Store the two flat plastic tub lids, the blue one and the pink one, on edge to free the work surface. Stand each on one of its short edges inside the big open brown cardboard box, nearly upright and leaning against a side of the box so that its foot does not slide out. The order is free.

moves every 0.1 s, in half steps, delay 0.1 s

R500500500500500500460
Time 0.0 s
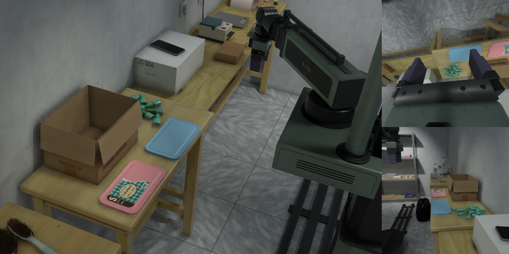C534 R581716678500600500462500408094e589667654

R485500506502500502460
R462500516503500508460
R434500529505500513500
R413498539508500517500
R403496544510500521460
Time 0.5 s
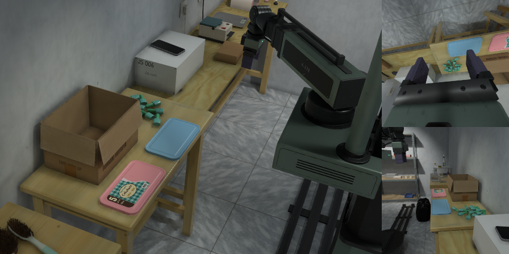C534 R571716683493600503462500408076e584667657

R399494543510500523460
R399492543510500521460
R398492545510500521460
R398490545510500523460
R400488545510500523462
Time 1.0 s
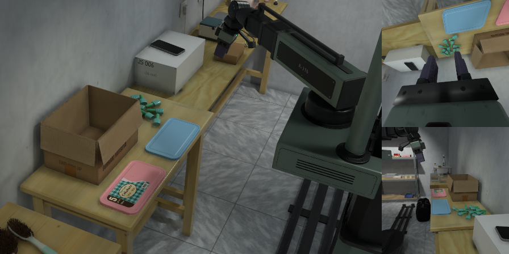C534 R543714694474596511462500408031e568667666

R401484543510500521500
R399482543510500521500
R399482543510500523500
R401482543510500523500
R415482539508500521500
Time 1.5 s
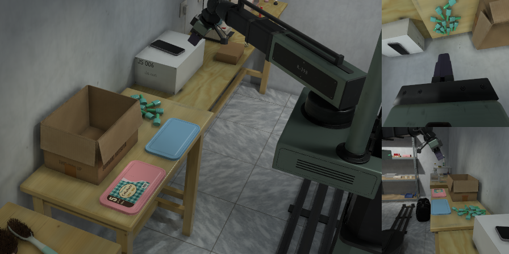C534 R515710706456588519461500408000e551667675

R434484529506500515500
R460490518505500511500
hold
hold
hold
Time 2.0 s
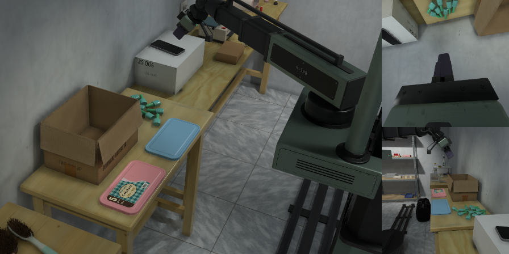C534 R503707711448583522461500408000e542667680

hold
R500506500e500506500
R500514500e500514500
R500522500e500522500
R500528500e500528500
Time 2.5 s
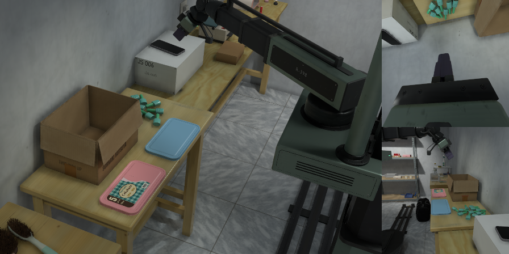C534 R503709711448582522461500408000e542669680

R500536500e500534500
R500542500e500540502
R500546500e498542502
R500552500e496544504
R500558500e494544503
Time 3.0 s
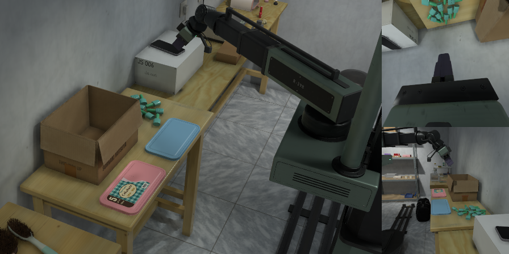C534 R503720711448582522461500408000e542679680

R500556500e496542504
R500554500e498544502
R500552500e500542502
R500552500e500544500
R500554500e498544502
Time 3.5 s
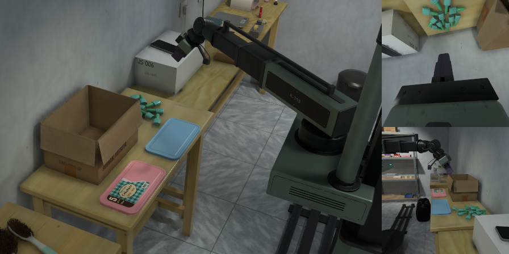C534 R503733711449583521461500408000e542691680

R500554500e498544502
R500554500e498544502
R500554500e500542502
R500554500e500544502
R500554500e498544502
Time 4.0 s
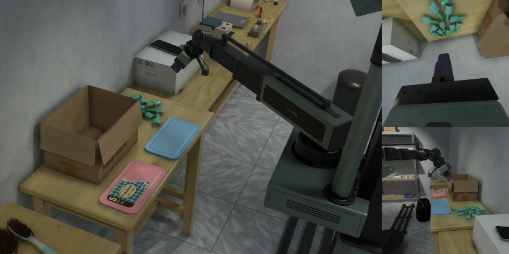C534 R503746711449583521461500408000e542704680

R500552500e500542500
R500552500e500544500
R500554500e500544502
R500554500e498544502
R500554500e498544502
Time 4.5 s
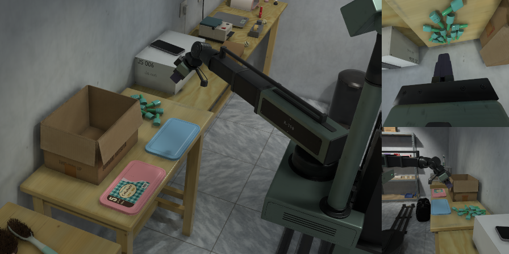C534 R503758711449583521461500408000e542716680

R500554500e500544502
R500554500e500544502
R500552500e500542500
R500552500e500544500
R500554500e500544502
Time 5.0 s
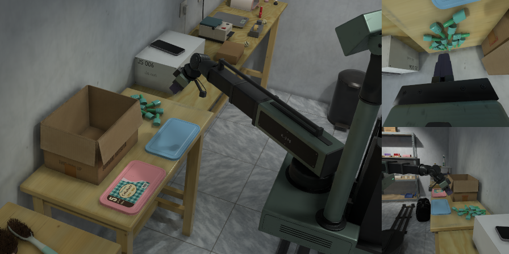C534 R503771711449583521461500408000e542729680

R500552500e500544502
R500552500e500544500
R500554500e500544502
R500552500e500544502
R500554500e500544502
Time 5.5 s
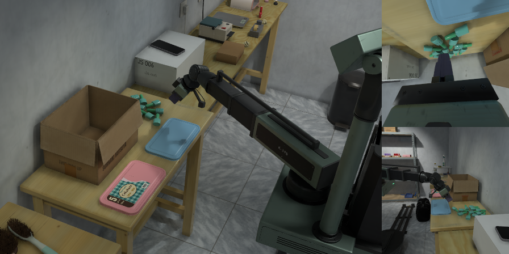C534 R503784711449583521461500408000e542744680

R500554500e500544502
R500554500e500544502
R500550500e500542500
R500544500e504544498
R500536500e504540498
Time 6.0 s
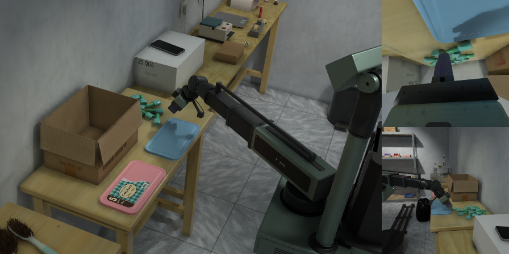C534 R503795711448583521461500408000e542754680

R502526500e502528500
R500516500e500516500
R500508500
R500502500
hold
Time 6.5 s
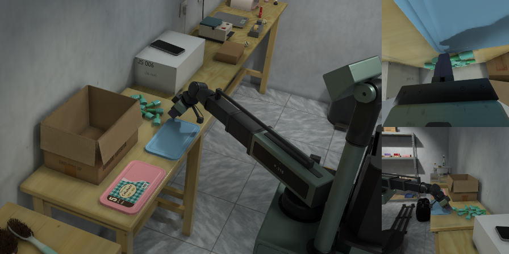C534 R503801711447582522461500408000e542761680

hold
R485498508
R468498517
R466500518
R472502515
R483510510497498492500
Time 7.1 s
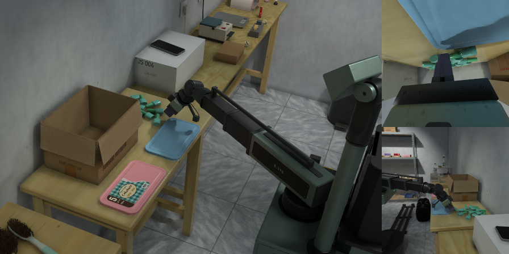C534 R498801714448582522461500408000e538760683

R492520503492498479500
R498520500490500477500
R500516500492500481500
R508508497495500489500
R517502492
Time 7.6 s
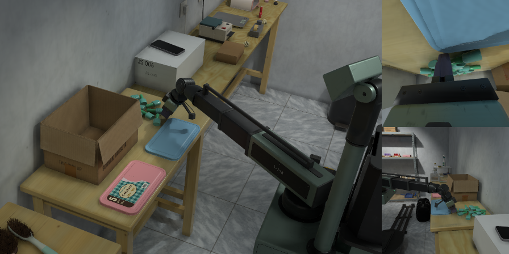C534 R496805715461591516462500407000e530761687

R530500487
R540500482
R546500481
R546500481
R544500481
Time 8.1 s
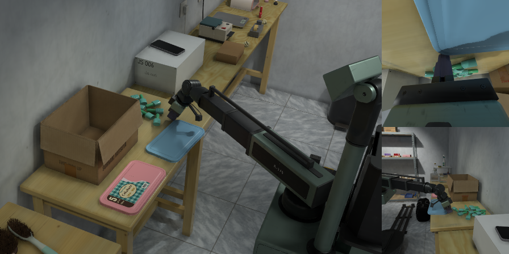C534 R505805711461591516462500408000e540761682

R544500481
R536500484
R525500489
R511494495503500506500
R498486502506500517500
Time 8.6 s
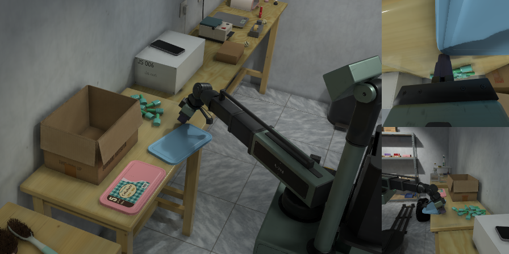C534 R515805707461590516462500408000e548761677

R489476505509500525500
R489470505513500530500
R498466496504502533500
R510468485492504533500
R521474478483504530500
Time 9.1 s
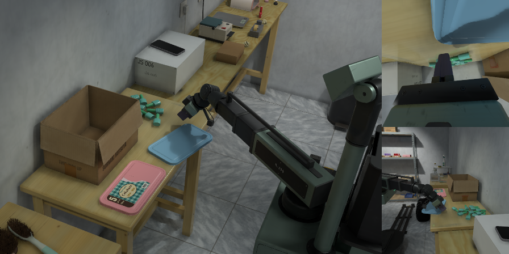C534 R513799707441578522462497408000e555761675

R525478475475502527500
R529478475471502525500
R531478473469502523540
R533478473470502521540
R533478475468500519540
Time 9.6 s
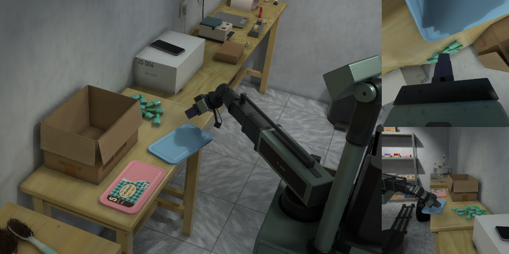C534 R522792700423564506463463415000e571760674

R533476477466500518540
R532474479468500519540
R534472480468500517538
R536472480466500516500
R538470484466500516500
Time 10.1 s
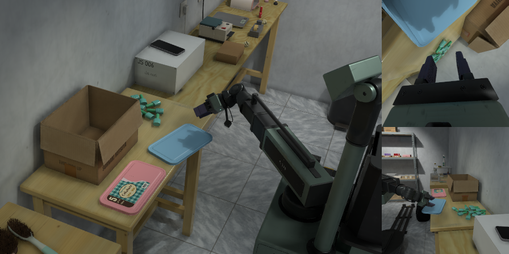C534 R530785694415551490470436429051e580760675

R536466486466500516500
R536466486466500516500
R540466488466500516500
R541464490466500516500
R541462494466500516500
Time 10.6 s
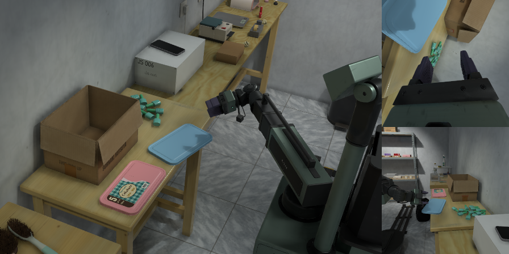C534 R541776690408532477481413454060e591761677

R541460496466500514500
R542458499466500514500
R544458501466500514500
R542460503466498514500
R534468504472498513500
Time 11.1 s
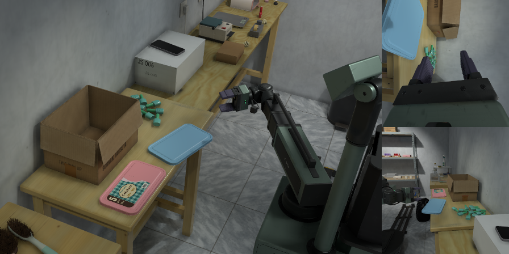C534 R553766689405511471493401484060e602760679

R526476503481500510500
R514488502489500505500
hold
hold
hold
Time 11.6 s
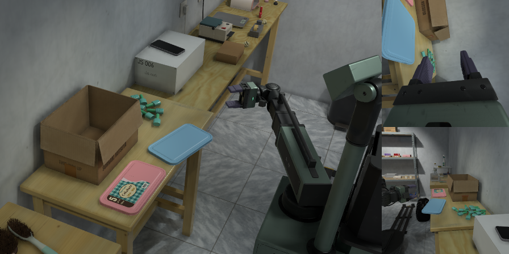C534 R559761690405501469500400500060e607760680

R500502500
R500510500e500512502
R500522500e500524502
R500534500e500534502
R500544500e500540502
R500554500e500544502
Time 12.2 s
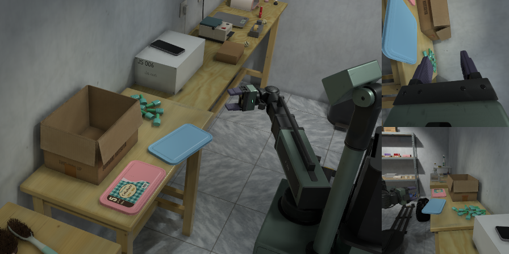C534 R559766690405500469500400500060e607767680

R500556500e500544502
R500552500e500544502
R500548500e500542502
R500550500e500544502
R500550500e500542502
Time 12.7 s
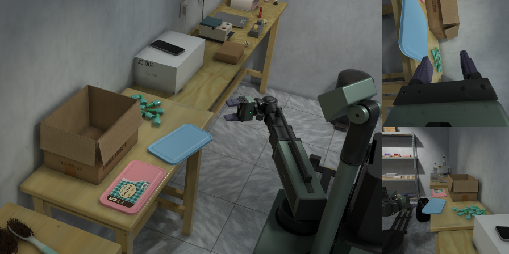C534 R559780690405502469498400499060e607780680

R500550500e500544502
R500548500e500542502
R500550500e500544502
R500550500e500544502
R500548500e500544502
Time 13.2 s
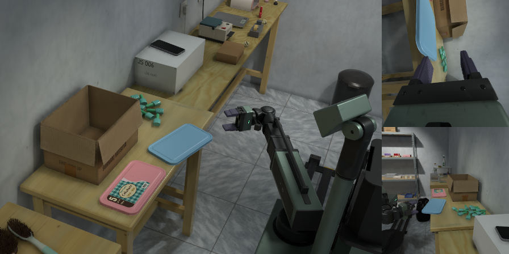C534 R559792690405502469498400499060e607792680

R500550500e500544502
R500548502e500544502
R500544502e500542502
R500536500e500544500
R500524498e500530500
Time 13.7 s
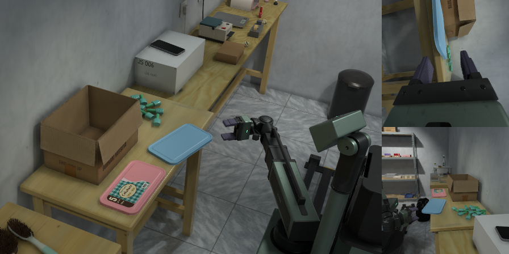C534 R559803690405501469499400499060e607802680

R500510500e500514500
R500502500e500502502
hold
hold
R478500496
R453500489
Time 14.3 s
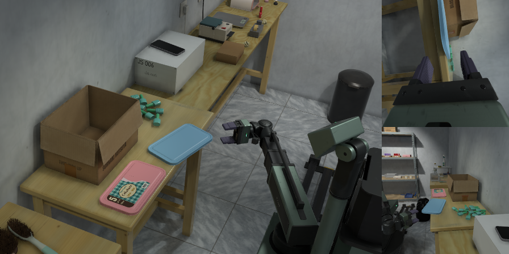C534 R559806690405500469500400500060e607806680

R426500480
R412500476
R424500479500498500500
R449500486500498500460
R471500493500500500460
